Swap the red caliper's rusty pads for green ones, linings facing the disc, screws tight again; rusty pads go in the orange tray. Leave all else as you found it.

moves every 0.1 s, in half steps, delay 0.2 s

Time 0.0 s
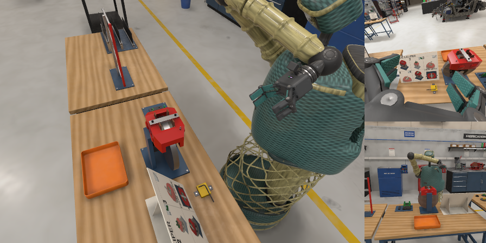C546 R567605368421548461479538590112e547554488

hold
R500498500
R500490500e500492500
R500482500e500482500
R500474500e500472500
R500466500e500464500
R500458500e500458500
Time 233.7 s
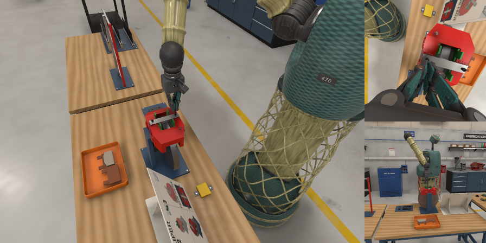C546 R494643411500600500404500472004e514488480

R518500490500610500500e535458402
R515500486502610500500e536468404
R513500485500610500500e534474406
R510500481500610500500e532480415
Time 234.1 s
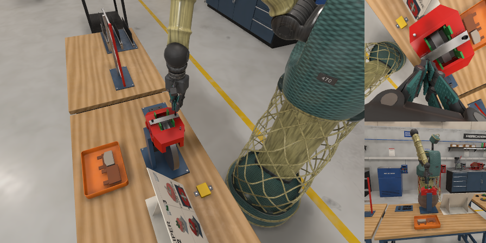C546 R498643411500600500414500552004e522478460

R506500480498610500500e531486421
R502500481498608500500e529490428
R498500480498608500500e524494433
R496500480500606502500e522498442
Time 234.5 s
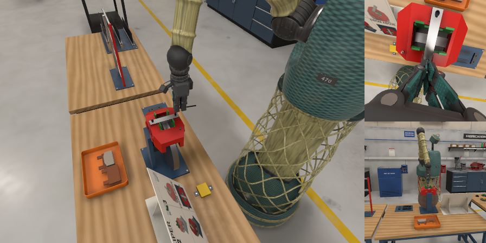C546 R501643407500600500490500600004e531473438

R492500483500604502500e512500464
R491500486500600502500e501504485
R487500489498600500500e494504499
R486500491498602500500e493504504
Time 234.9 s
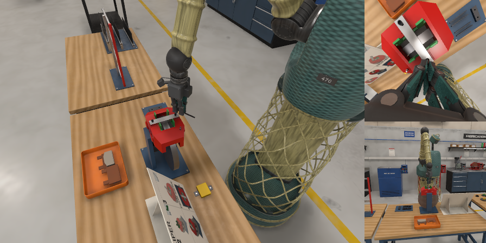C546 R500643403500600501563499577004e534473429

R488496492498580502500e495502507
R495490495500540502500e502496510
R502486500500490502500e498494529
R509490504498446500500
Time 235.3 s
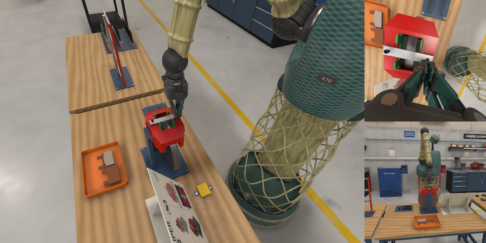C546 R497642402500600500597500524004e533473430

R514496507500418500500
R515500511500404500500
R513500511500398500500
R511498514500396498500
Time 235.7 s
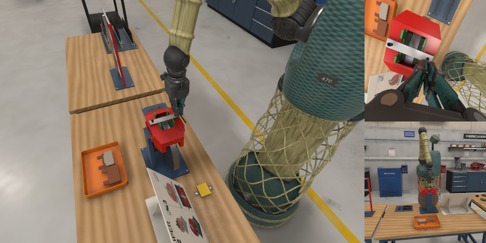C546 R499641402500600500578500563004e529473441

R508498517500394498500e471518580
R504500518500394500500e471522580
R500500516500396500500e469530589
R498500517500394500500
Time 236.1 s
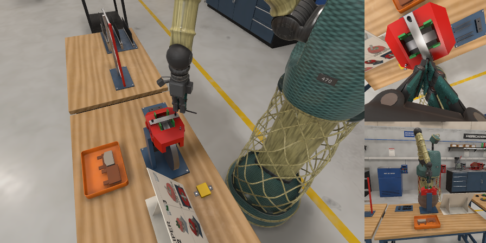C546 R501641406500600500511500599004e523477458

R494500518500394500500
R491500514500394500500
R488500511500396500500e473550582
R485500507500394500500e477548573
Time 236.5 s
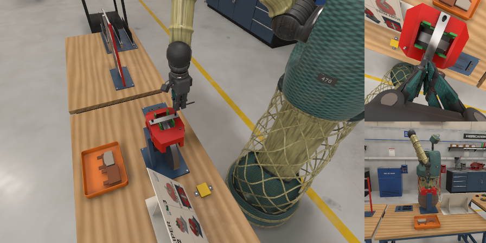C546 R500641409500600500438500578004e515486480

R485498505502394500500
R486498503502394500500
R485500499500392500500
R485500495500392498500
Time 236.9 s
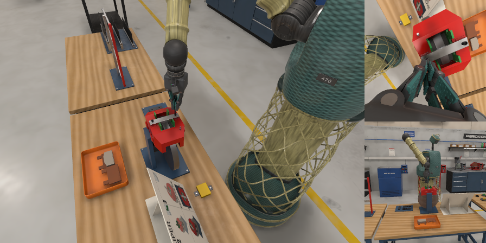C546 R496640411500600500401500511004e511497494

R484500493500394500500e484542528
R487500489500396500500
R491500486500394500500
R492498483500392500500
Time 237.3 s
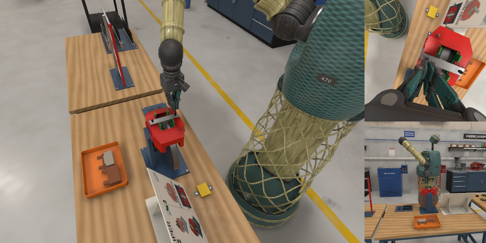C546 R493641410500600500417500445004e508505501

R494500483500392500500
R498500482500394500500
R502500481500394498500
R506498480500392498500e489520498
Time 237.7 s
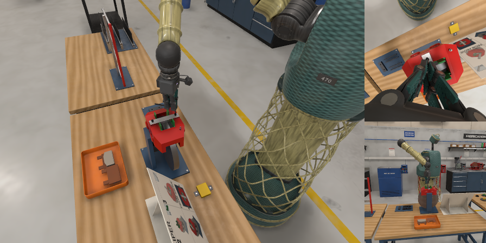C546 R491641407500600500490500401004e503514504

R509498484498400500500e492514494
R508502488498422500500e493512497
R506502492500450500500e494512499
R505502497500474500500e496510501
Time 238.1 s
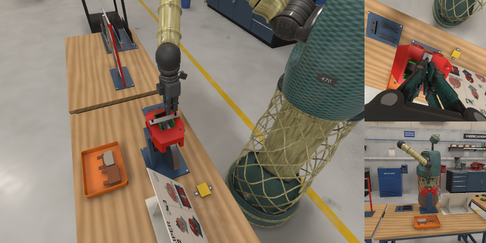C546 R492641404500600500554500416004e502517503

hold
R502502500
hold
hold
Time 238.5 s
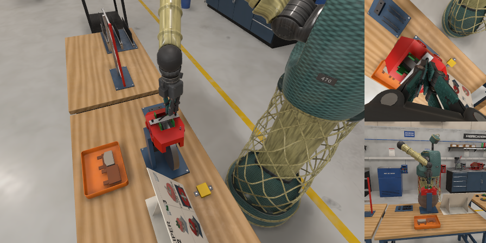C546 R492641403500600500573500431004e501519504

hold
R500500500
R500502500
R500504500
R500504500
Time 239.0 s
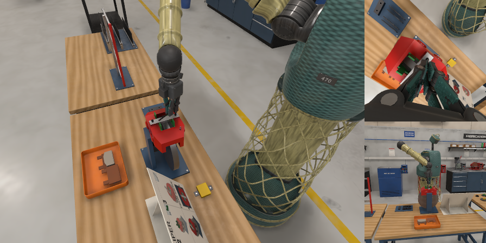C546 R492642403500600500573500431004e501519503

R502504498
hold
hold
R497498505500544500500
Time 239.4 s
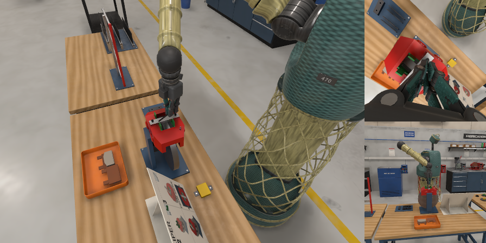C546 R492643403500600500573500431004e500519503

R492498512500590500500
R493498516500610500500
R498498517500610502500
R502498516502606502500
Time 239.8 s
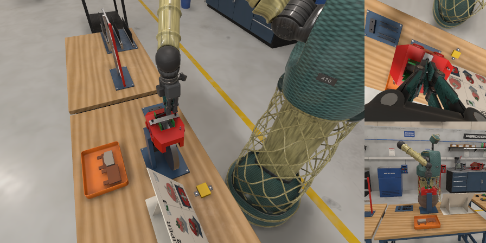C546 R491643405501600499528499404004e502517504

R504498516502604502500e512470489
R507498515502604500500e513464487
R509498514500606500500
R513500511500606500500
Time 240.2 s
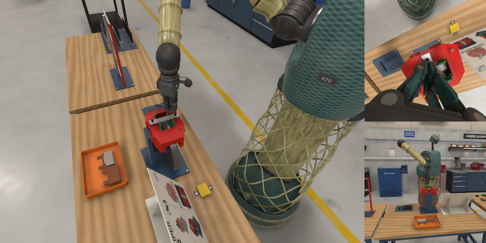C546 R491643409500600500452500412004e504511503

R514498509502604500500
R517498504502604500500
R517500502502604502500
R518500500500604502500
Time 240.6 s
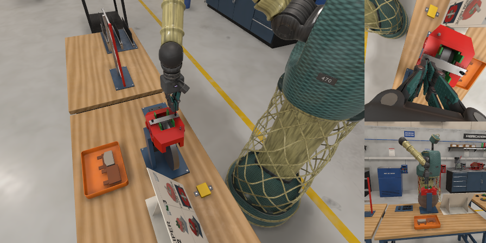C546 R494643411500600500404500471004e507503498

R518500496500604500500e517454449
R517500492500604500500
R516500488500608500500
R513500485500610500500
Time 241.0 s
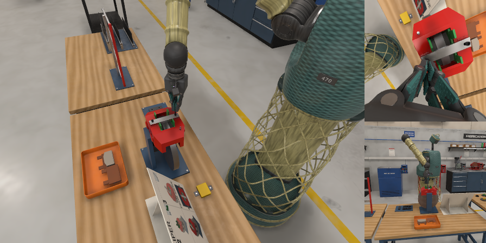C546 R498643411500600500411500546004e511493487

R511500483500610500500e526452414
R506500482500610502500e530452405
R504500481500610502500e531456403
R500500480500610502500e533462402
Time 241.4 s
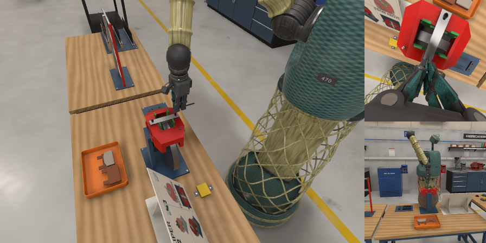C546 R501643408500600500473500596004e517483469

R496500480498610502500e534468404
R492500483498610502500e533474411
R488500484500608502500e532478413
R487500487500610502500
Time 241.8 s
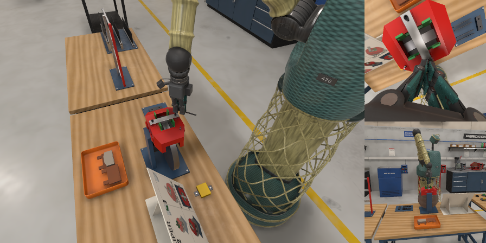C546 R500643404501600500542500591004e522478455

R483500489501610504500
R486496493501584504500
R493490497500540502500
R502486500500490502500e501494524
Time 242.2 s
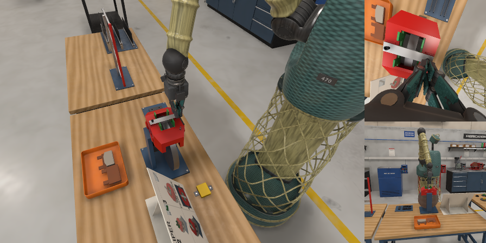C546 R497643402501600500596499527004e529474437

R509490504500442502500
R514496509500414500500
R515498511500402498500
R513498511500396498500
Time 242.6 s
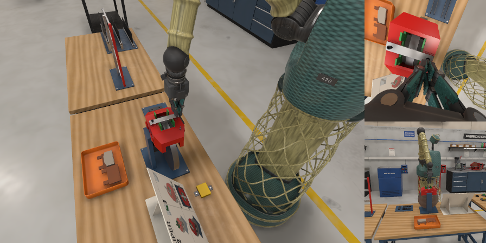C546 R498641402500600500587500549004e528474441

R510500516500394500500
R508500517500394500500e468530585
R504500516500394498500e469536589
R500500516500394498500e470542593
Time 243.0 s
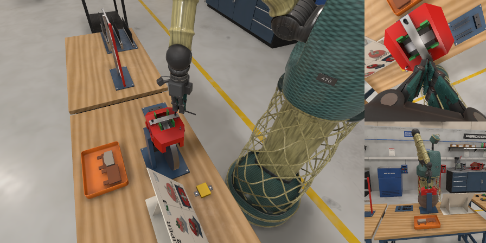C546 R501641405500600500519500598004e520479463

R498500517500394500500e472546592
R494498518500394500500e474548586
R491500514500394500500
R488500511500394500500
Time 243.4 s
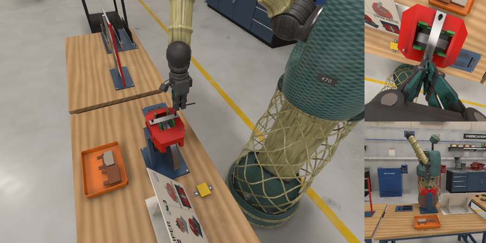C546 R500641409500600500452500588004e515486478

R487500507500396500500
R487500505500398500500
R484500502500398500500
R484500500502398500500
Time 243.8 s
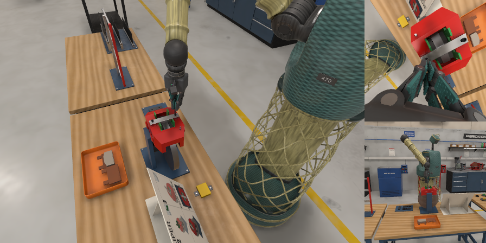C546 R497641411500600500402500521004e510499497

R487498495502400500500
R486500493500398500500
R487500489500396498500
R489500488500394498500
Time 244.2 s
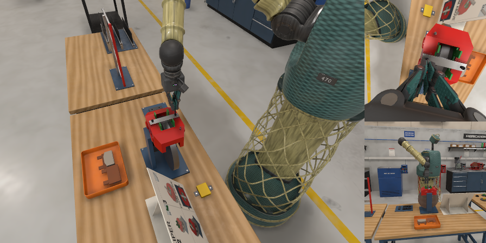C546 R493641410500600500415500448004e506508504

R490498484500394500500e489526507
R494500483498394500500e490522500
R500498482500394500500e488522501
R502498481500394500500e487522499
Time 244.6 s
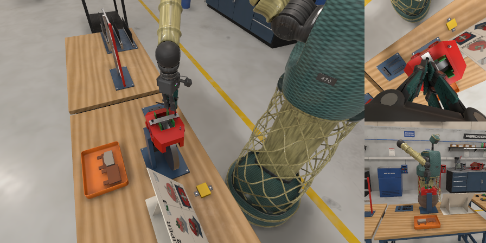C546 R491641408500600500467500406004e504514506

R504500483500394500500e489520496
R506500482500396498500e489520498
R509500486500416498500e493512495
R508502492498444500500
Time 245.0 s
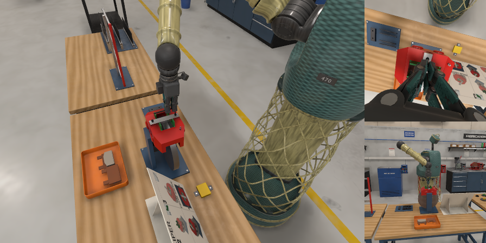C546 R491641404500600500543500410004e502518505

R505502497498470500500
R502502500
hold
hold
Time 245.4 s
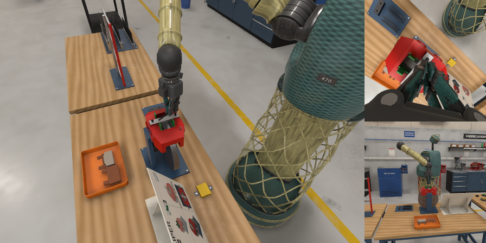C546 R492641403500600500573500431004e501521505

R502498498
hold
hold
hold
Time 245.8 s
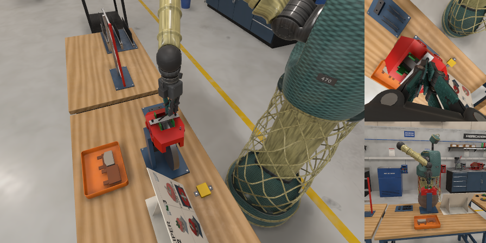C546 R492641403500600500573500431004e500521505

R502502500
R502504502502500502500
R502506500
R502506500
hold
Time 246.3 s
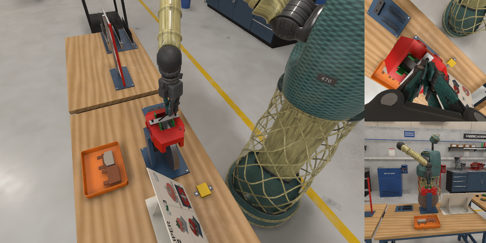C546 R492642403500600500573500431004e500520504

hold
R497500507500546500500
R492500512500590500500
R494500518500608500500
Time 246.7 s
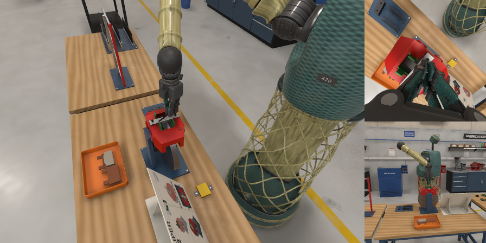C546 R492643403500600500570501429004e500520504

R498500519500608502500
R502500518502606502500
R504500518502604500500
R507500515502604500500
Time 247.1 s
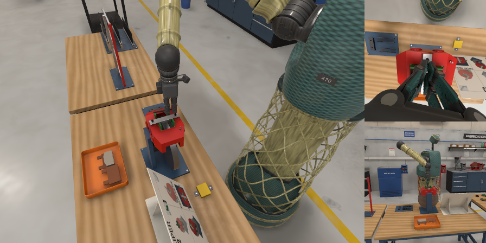C546 R491643406500600499508499400004e502518506

R509500514502604500500
R513500511502606502500
R514500509502604502500
R516500507502602500500
